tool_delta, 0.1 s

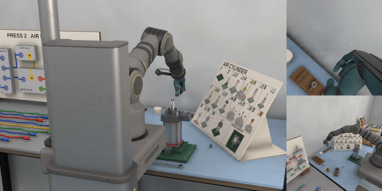R 151 524 1818, 0 100 0, 41 0 91, 11, tips 14 23 90, 14 56 92, 6 37 62. Base. Camera 1414, -1 27 96, 100 2 0

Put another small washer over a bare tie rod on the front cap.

R500500540500500500501t500500500i500500500m500500500 B500500500
